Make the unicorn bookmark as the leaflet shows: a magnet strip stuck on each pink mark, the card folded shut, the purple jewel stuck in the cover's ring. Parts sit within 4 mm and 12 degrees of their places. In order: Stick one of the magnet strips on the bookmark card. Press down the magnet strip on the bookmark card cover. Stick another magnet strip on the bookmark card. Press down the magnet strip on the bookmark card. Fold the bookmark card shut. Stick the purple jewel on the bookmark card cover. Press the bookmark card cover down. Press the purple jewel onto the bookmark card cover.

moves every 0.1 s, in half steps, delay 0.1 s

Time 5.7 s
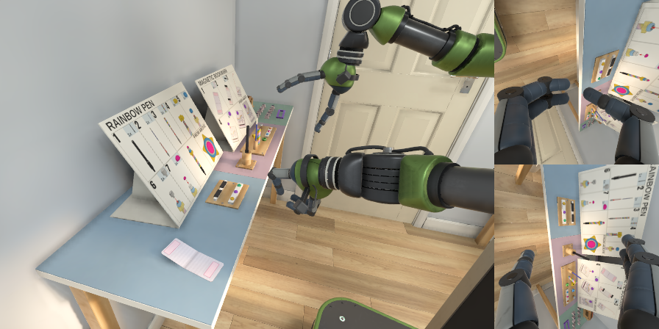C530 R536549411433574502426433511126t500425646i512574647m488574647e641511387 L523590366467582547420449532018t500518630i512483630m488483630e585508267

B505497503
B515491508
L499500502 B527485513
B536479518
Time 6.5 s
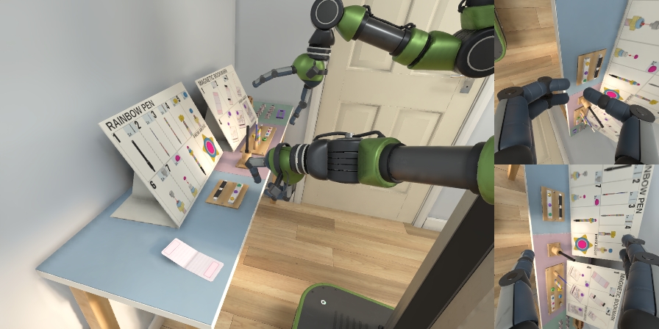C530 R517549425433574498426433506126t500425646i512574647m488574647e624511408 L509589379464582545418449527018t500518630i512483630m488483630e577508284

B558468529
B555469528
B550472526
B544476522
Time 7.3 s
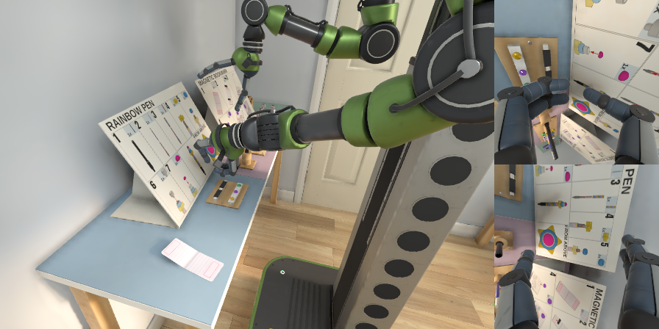C530 R479550447434574488426433495126t500425646i512574647m488574647e588511445 L476590401458582539415450515018t500518630i512483630m488483630e558508315

hold
hold
hold
hold
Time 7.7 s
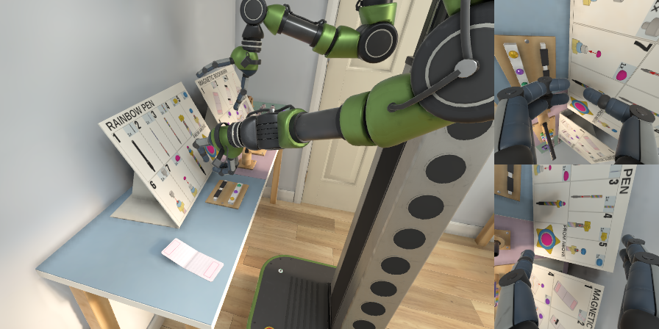C530 R479549447434574488426433495126t500425646i512574647m488574647e587511446 L477589401458582540415449515018t500518630i512483630m488483630e557508316

hold
hold
hold
hold
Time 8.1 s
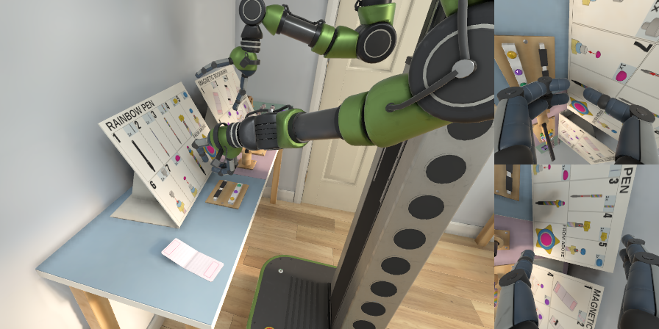C530 R478549448434574488426433495126t500425646i512574647m488574647e587511446 L476590401458582539415449515018t500518630i512483630m488483630e557508317

L503504500495500496500
L503510502490500490500
L504520505479498482500
L505528506469498472500
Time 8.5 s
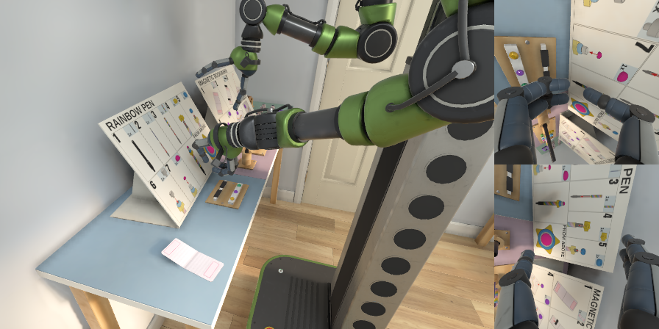C530 R478549447434574488426433495126t500425646i512574647m488574647e587511446 L476590401459583538414451516018t500518630i512483630m488483630e557508317

L510542503459498461500
L517552500453500452500
L524560495456502449500
L526560492462502451500
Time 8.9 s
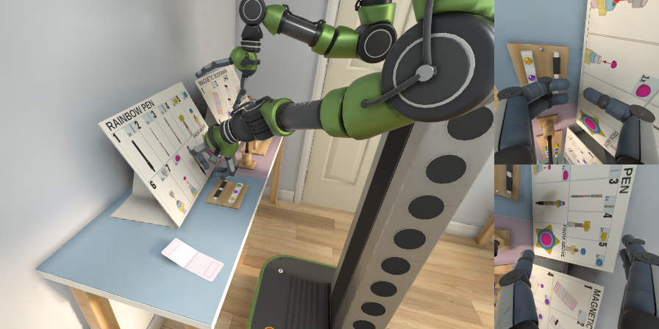C530 R478549447434574488426433495126t500425646i512574647m488574647e587511446 L477597401475595519407471522018t500518630i512483630m488483630e552511323

L522548494473502462500
L514532495484500475500
L508520496492500487500
L504512498
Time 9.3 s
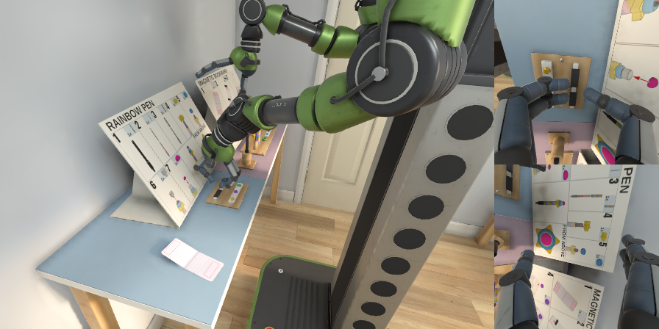C530 R478549448434574488426433495126t500425646i512574647m488574647e587511446 L481605400497600502403497526018t500518630i512483630m488483630e546513332

hold
hold
hold
L501512498
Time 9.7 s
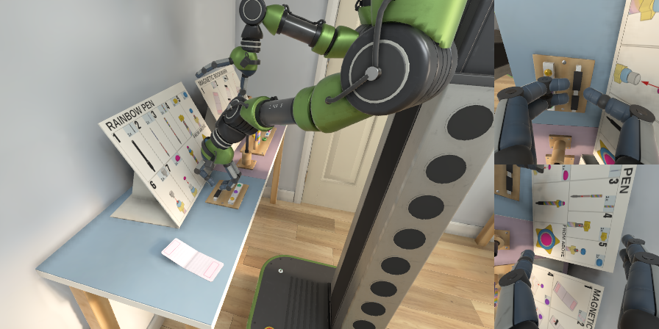C530 R478549447434574488426433495126t500425646i512574647m488574647e587511446 L481607400500600500403500526018t500518630i512483630m488483630e545513334

L502524497
L502532497498500499500
L502530497
L501526498
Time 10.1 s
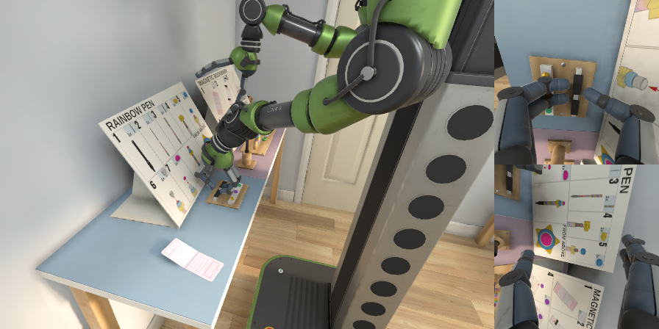C530 R478549447434574488426433495126t500425646i512574647m488574647e587511446 L481611399500600500403500526018t500518630i512483630m488483630e545513335

L503520500
hold
L503506500
L501502498
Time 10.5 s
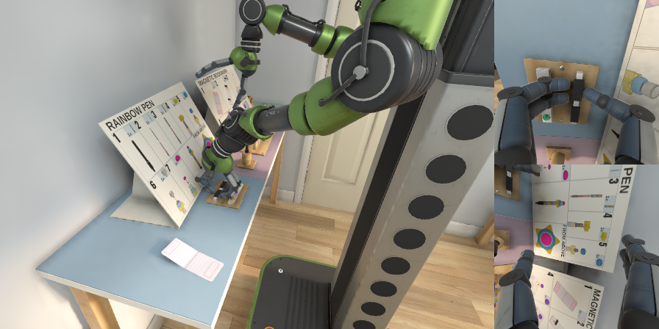C530 R478549448434574488426433495126t500425646i512574647m488574647e587511446 L482614399501600500403501526018t500518630i512483630m488483630e543513336

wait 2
Lt500496500i500504500m500504500
Lt500495500m500505500
Lt500495500i500505500
Lt500500499i500505500m500505500
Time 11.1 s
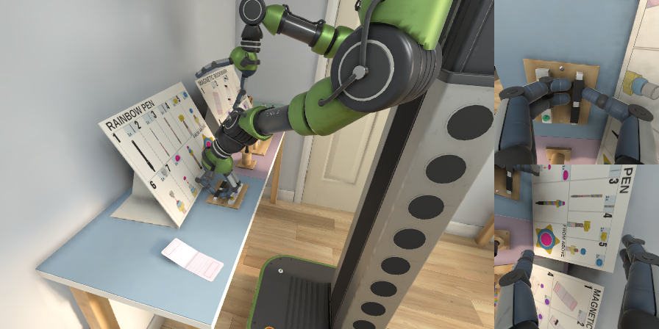C530 R478549448434574488426433495126t500425646i512574647m488574647e587511446 L481614399501600500403501526013t500515630i512485630m488485630e543513337

Lt500501499i500505500m500505500
Li500505500m500502500
Lt500496499i500500499m500500499
Lt500494498i500500499m500500499
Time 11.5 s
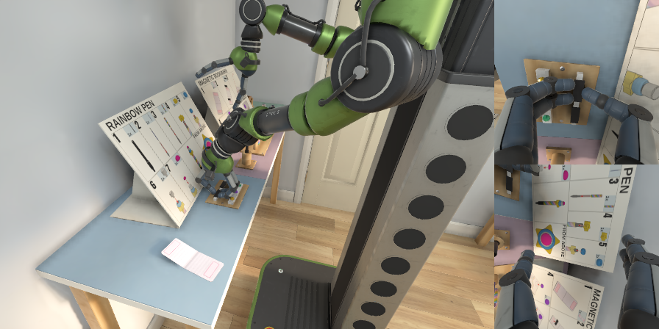C530 R478549448434574488426433495126t500425646i512574647m488574647e587511446 L482614399501600500403501526009t500516629i512490631m488489631e543513337

hold
Li500501499m500501499
L503498500t500498499m500502499
L503496500t500498499
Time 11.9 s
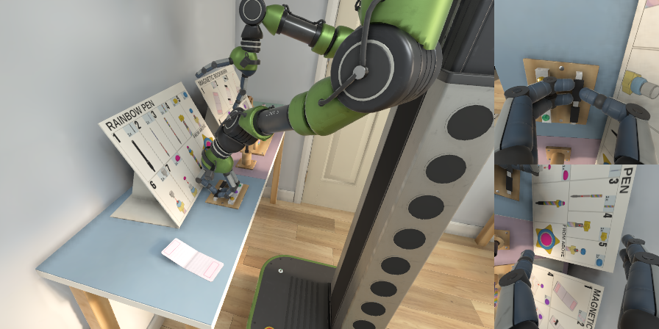C530 R478549448434574488426433495126t500425646i512574647m488574647e587511446 L481614399500600500403501526006t500512628i512489630m488489630e543513337

L503492500
L501484498
L501476498
L501470498
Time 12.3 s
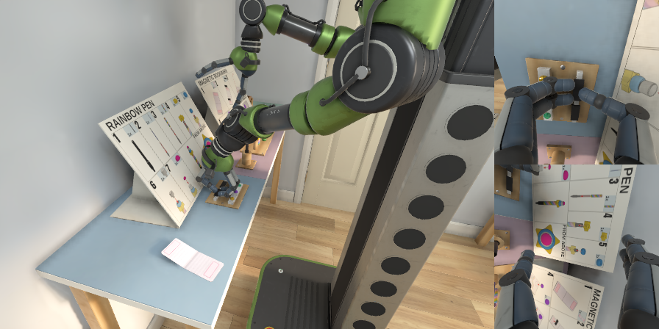C530 R478549448434574488426433495126t500425646i512574647m488574647e587511446 L482612399501600500403501526005t500512628i512489630m488489630e544513336

L502466501
L502474501
hold
hold
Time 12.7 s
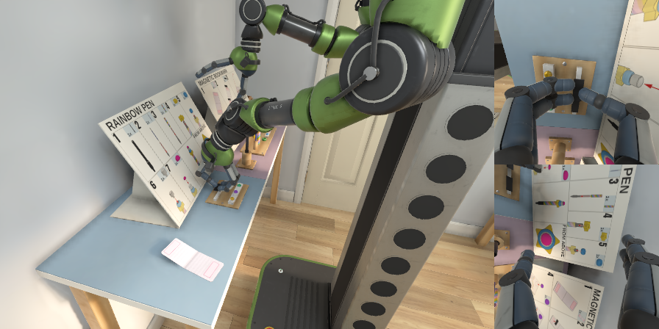C530 R478549447434574488426433495126t500425646i512574647m488574647e587511446 L482608399500600500403500526005t500512628i512489630m488489630e545513334

L501498498
hold
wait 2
L498496493504486508500
L496494485510470517500
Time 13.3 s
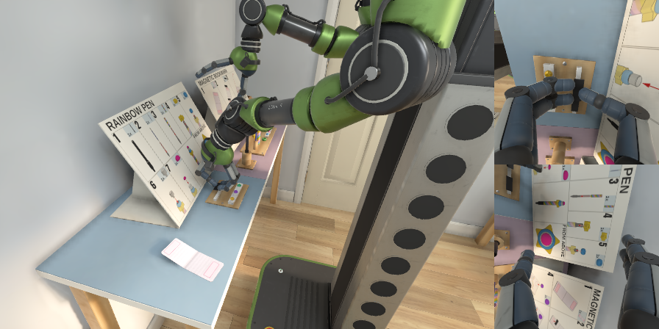C530 R478549447434574488426433495126t500425646i512574647m488574647e587511446 L481607399500600500403501525005t500512628i512489630m488489630e545513334

L492492471518446529500
L487490460529426537500
L481490448539412542500
L478488443549404542500
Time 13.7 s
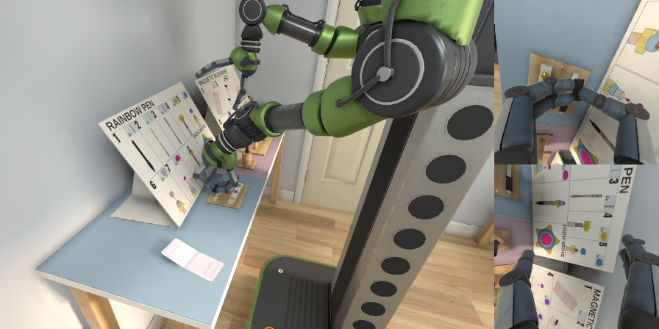C530 R478549448434574488426433495126t500425646i512574647m488574647e587511446 L480606395484598508401485494005t500511628i512489630m488489630e548512330

L473490437556398535500
L470490430564394528500
L468494423570390517500
L467496418571390506500
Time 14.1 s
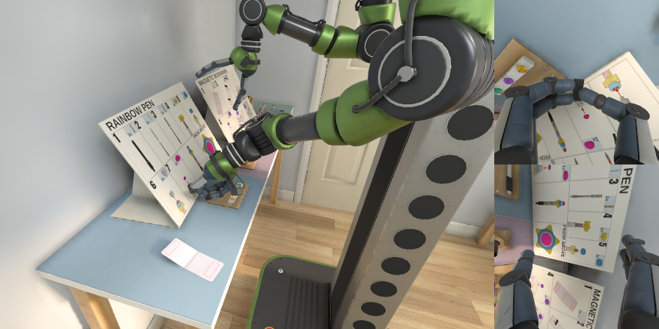C530 R478549447434574488426433495126t500425646i512574647m488574647e587511446 L474605385458588522425480436005t500511628i512489630m488489630e550511325

L468498416569392492500m500501500
L467500418564394478500
L468502416558394463500
L467504418549392452500
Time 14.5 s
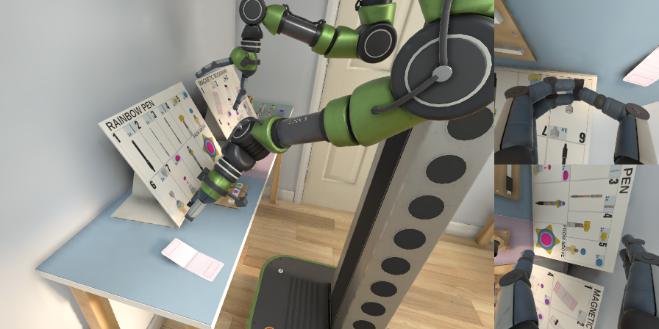C530 R478549447434574488426433495126t500425646i512574647m488574647e587511446 L468605371448582525477515404005t500511628i512489630m488489630e556510326

L468506423539392442500
L467508430527394435500
L468512436516394429500
L470512440505396426500
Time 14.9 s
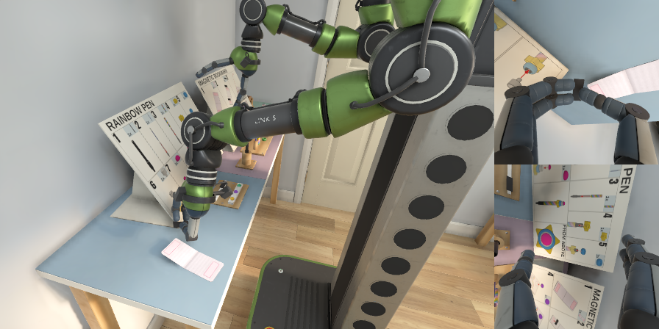C530 R478549447434574488426433495126t500425646i512574647m488574647e587511446 L463606358463592516542532415005t500511628i512489630m488489630e552512336

L476510449495408434500
L482508461489424444500m500502499
L489504474489450462500
L495502486492470477500
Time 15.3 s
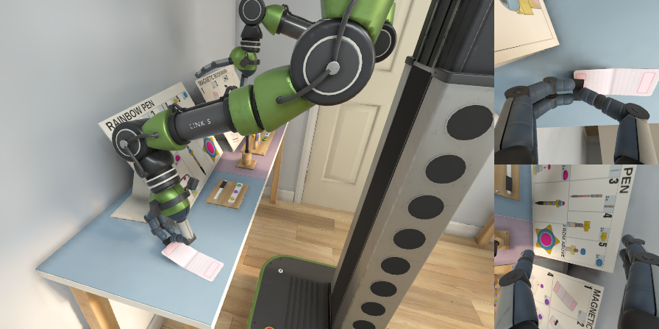C530 R478549447434574488426433495126t500425646i512574647m488574647e587511446 L460609350493600503586508449005t500511628i512489630m488489630e527512343

L500502493
L501504498t500498499
hold
Li500501500
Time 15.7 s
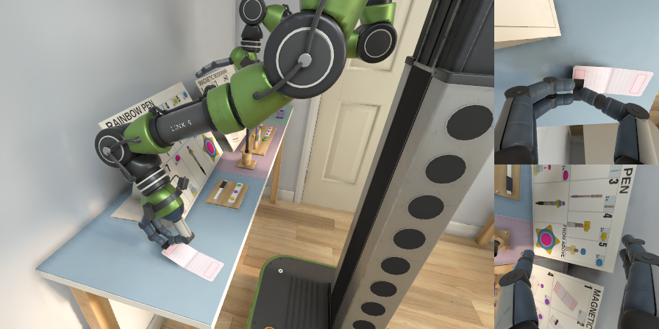C530 R478549447434574488426433495126t500425646i512574647m488574647e587511446 L459609348499600500590501457005t500511628i512489630m488489630e518511344

hold
hold
hold
hold
L504512501500502500500
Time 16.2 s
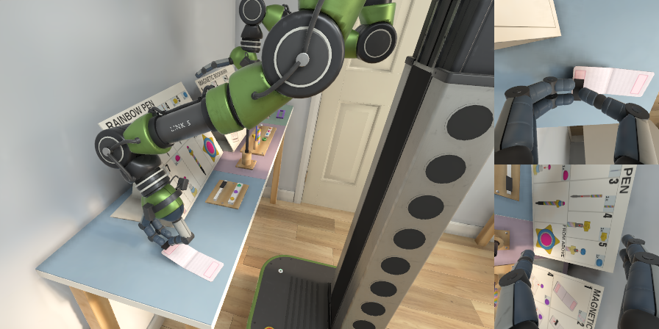C530 R478549447434574488426433495126t500425646i512574647m488574647e587511446 L459610349500600500590501456005t500511628i512489630m488489630e518510344

L506524505
L506530505498502499500
L506530505498502499500
L505524504
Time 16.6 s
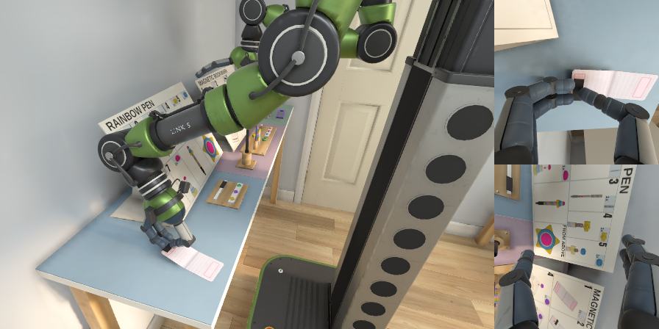C530 R478549447434574488426433495126t500425646i512574647m488574647e587511446 L460613349500600500590500456005t500511628i512489630m488489630e516510345

L502518501
L501510498
L503506500
L503502500
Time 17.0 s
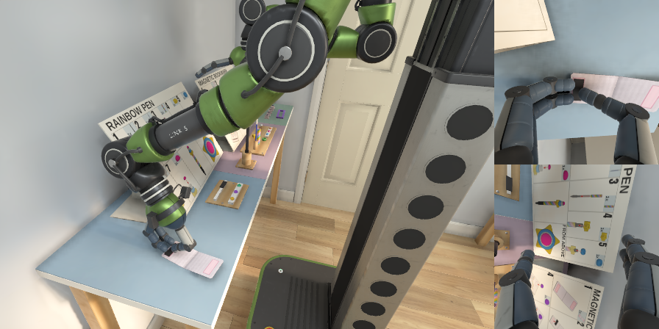C530 R478549447434574488426433495126t500425646i512574647m488574647e587511446 L460616349500600500589500455005t500511628i512489630m488489630e512509346

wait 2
L503502500
hold
L503504500t500499500m500501500
Lt500501500i500499500m500499500
Lt500503500i500498500m500498500
Li500497500m500497500
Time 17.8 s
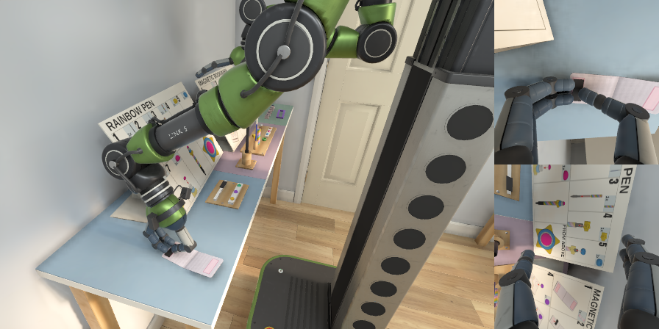C530 R478549447434574488426433495126t500425646i512574647m488574647e587511446 L460617349500600500589500455005t500511627i512489630m488489630e512509346

Lt500503501
L500500500
L501498498t500503502i500498501m500498501
L501494498i500498501
L503492500t500503502
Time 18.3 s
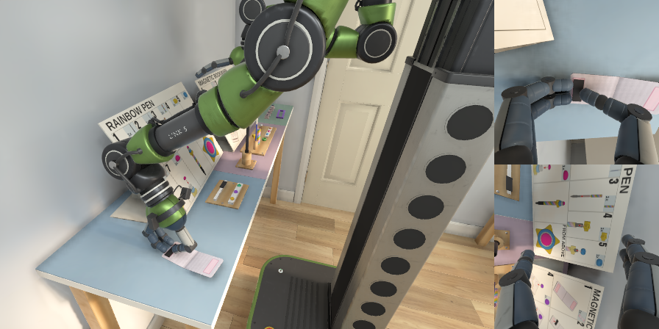C530 R478549447434574488426433495126t500425646i512574647m488574647e587511446 L460617349500600500589500455010t500513627i512486630m488486630e512509346

L503492500
hold
L500496500
hold
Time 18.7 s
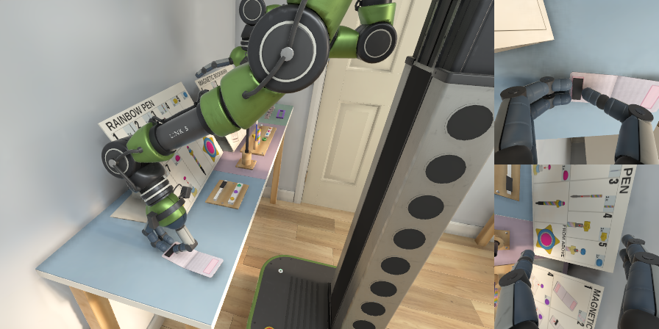C530 R478549447434574488426433495126t500425646i512574647m488574647e587511446 L460616349500600500589500455013t500516629i512485630m488486630e513509346

Lm500499500
hold
L503498500
hold
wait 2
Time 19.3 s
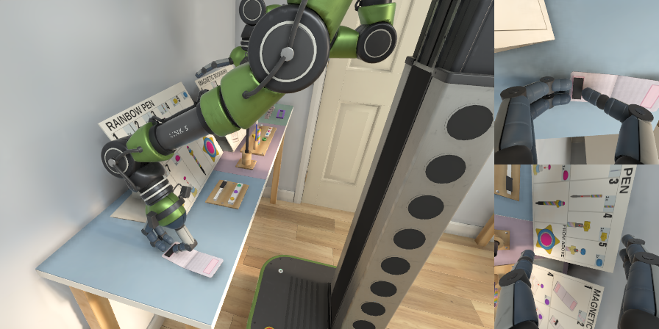C530 R478549447434574488426433495126t500425646i512574647m488574647e587511446 L460616349500600500589500455013t500516629i512485630m488485630e513509346

L514500495
L523500490
L523506490
L513508492
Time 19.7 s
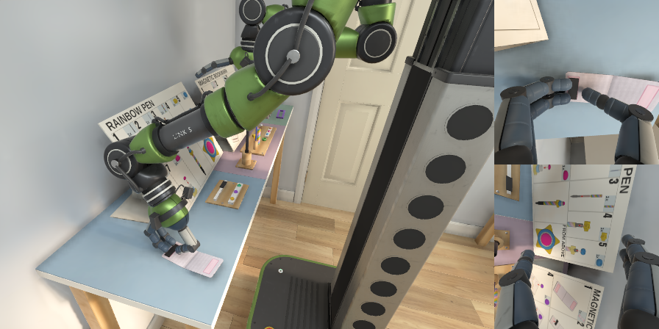C530 R478549447434574488426433495126t500425646i512574647m488574647e587511446 L462616348500600500589500455013t500516629i512485630m488485630e515510345

L507508498
hold
Lt500501501i500499501
Lm500500501
Lm500499502
Li500498502
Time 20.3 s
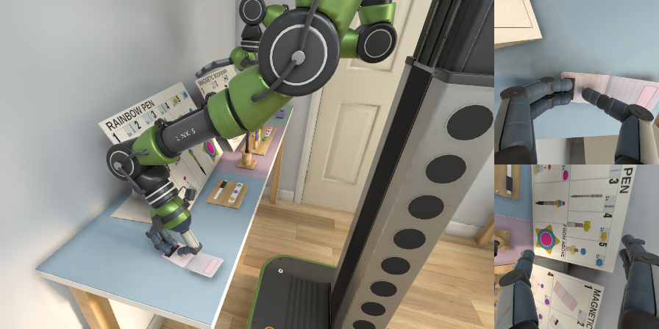C530 R478549447434574488426433495126t500425646i512574647m488574647e587511446 L463616348500600500589500455013t500516629i512486630m488485630e516510345

L506502499
L504496498
L505492506504512508500t500503501i500496502m500497502
L509488522510532523500i500496502m500496502
L513482540516556542500t500502500i500497501m500497501
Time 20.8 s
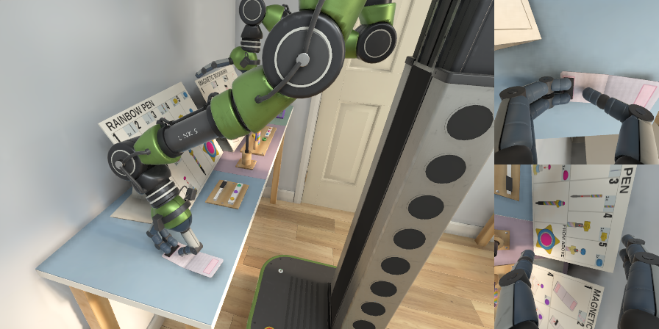C530 R478549447434574488426433495126t500425646i512574647m488574647e587511446 L463616349496600502587504450018t500518630i512483632m488483632e521511344

L521478556517576558500i500500499m500499499
L525474566512590567500m500501499
L528472576503598572500m500501499
L529472584493600572500
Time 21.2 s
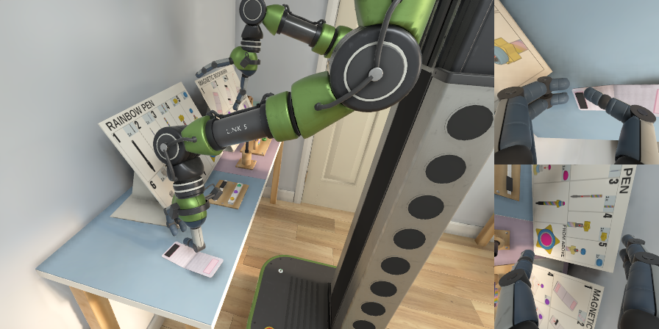C530 R478549447434574488426433495126t500425646i512574647m488574647e587511446 L466612359468593518549532419019t500519630i512483631m488483631e546513339

L531472591481602568500
L533474595469602562500
L533476595459600551500
L533478595450598540500
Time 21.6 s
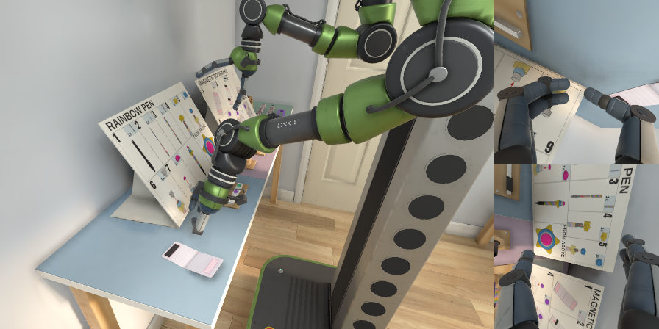C530 R478549447434574488426433495126t500425646i512574647m488574647e587511446 L470608372451583528494528404019t500519630i512483631m488483631e556511330

L534480598444598528500
L533482600438602516500
L534486598432606504500
L533490592432606494500
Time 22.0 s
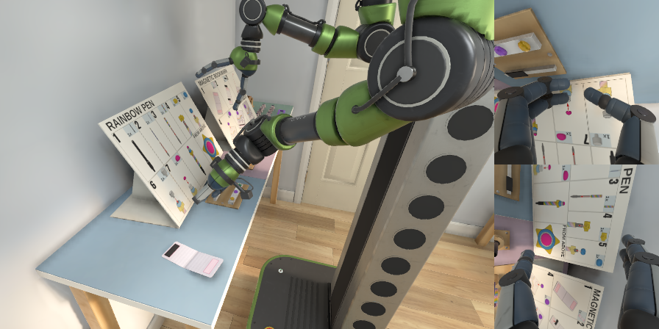C530 R478549447434574488426433495126t500425646i512574647m488574647e587511446 L476605387455585528440494420019t500519630i512483631m488483631e550511325

L529494587435604483500
L527498580441602475500
L525502576447604467500
L522506567455598466500
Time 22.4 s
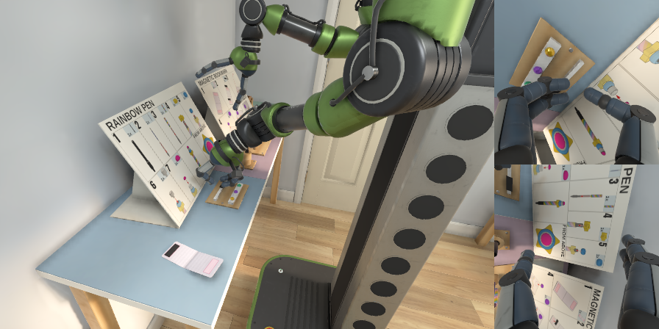C530 R478549447434574488426433495126t500425646i512574647m488574647e587511446 L481605401476596515406481472019t500519630i512483631m488483631e545512330

L518508556467586468500
L511506541478566473500
L506504525488542483500
L504502511494522491500
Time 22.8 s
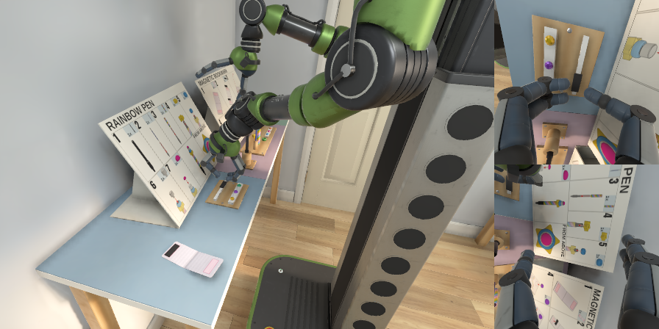C530 R478549448434574488426433495126t500425646i512574647m488574647e587511446 L485606410498600501402497520019t500519630i512483631m488483631e542513338

L503504502498510496500
L503504500
hold
hold
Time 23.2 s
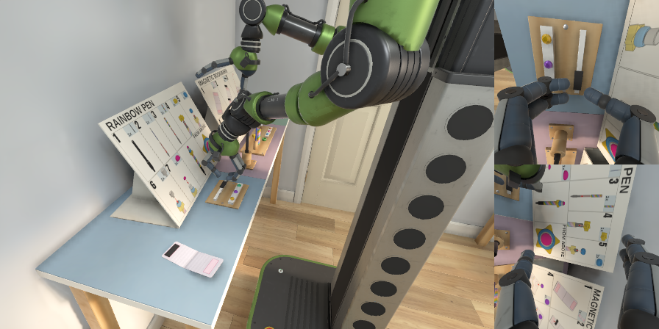C530 R478549447434574488426433495126t500425646i512574647m488574647e587511446 L485607411500600500404500527019t500519630i512483631m488483631e541513340

hold
L501500498
hold
hold
L502502497
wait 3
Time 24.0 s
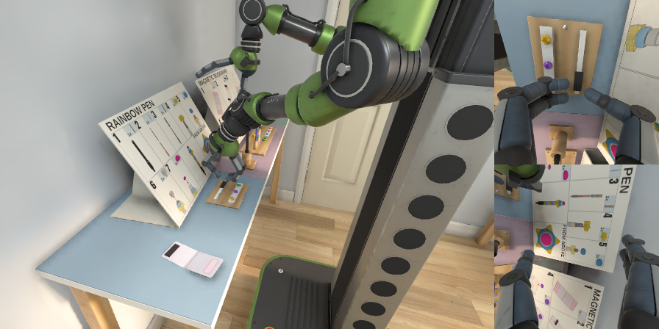C530 R478549448434574488426433495126t500425646i512574647m488574647e587511446 L485608411500600500404500527019t500519630i512483631m488483631e541513340

L501510498
L501520496
L500526497
L501526498
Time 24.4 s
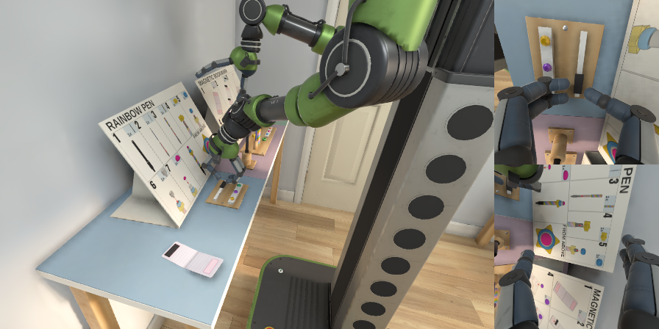C530 R478549448434574488426433495126t500425646i512574647m488574647e587511446 L485610411500600500404500526019t500519630i512483631m488483631e540513340

L500520500
L501516498
L501510498
hold
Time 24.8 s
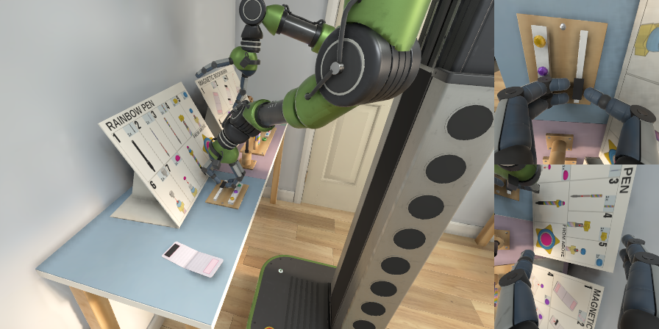C530 R478549448434574488426433495126t500425646i512574647m488574647e587511446 L485613411500600500404500527019t500519630i512483631m488483631e539513342

hold
hold
Lt500495500i500504500m500505500
Li500505500
Lt500495500i500505500m500505500
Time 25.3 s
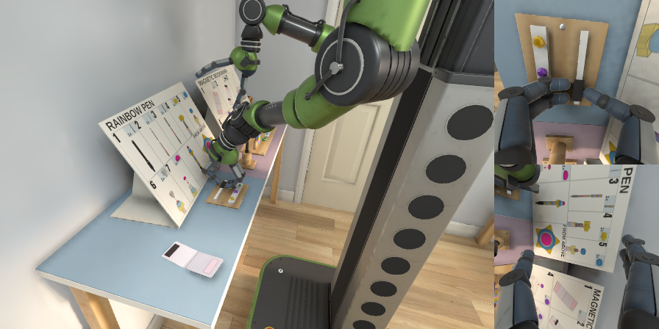C530 R478549448434574488426433495126t500425646i512574647m488574647e587511446 L485614410500600500404500526015t500517630i512484631m488485631e539513342

Lt500495500i500505500m500506500
Lt500500499i500505500m500506500
Lt500501500i500505500m500506500
Li500505500m500501500
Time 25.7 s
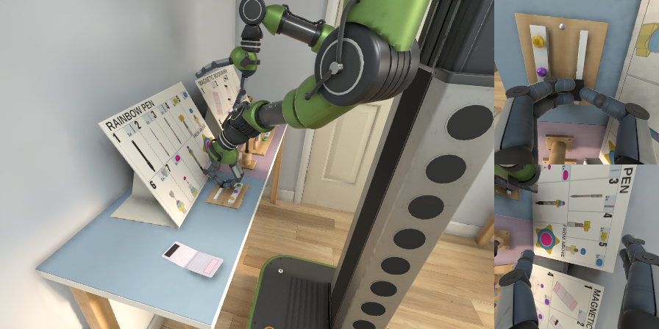C530 R478549448434574488426433495126t500425646i512574647m488574647e587511446 L485613411500600500404500526006t500513630i512490631m488490631e539513342

Lt500497499i500501499m500502498
Lt500495498i500501498m500502498
hold
Li500502498m500503498
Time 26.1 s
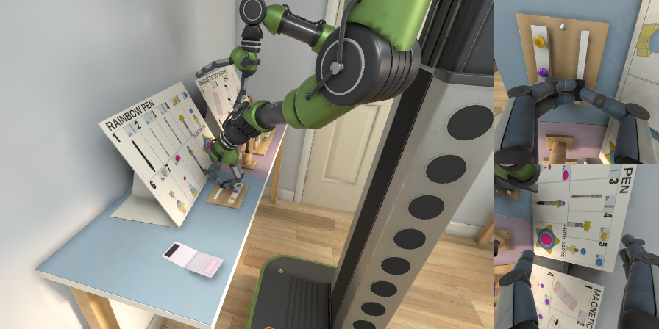C530 R478549448434574488426433495126t500425646i512574647m488574647e587511446 L485613410500600500404500526005t500512629i512490631m488490631e539513342

hold
L503498500
L503494500
L503490500
L500484500
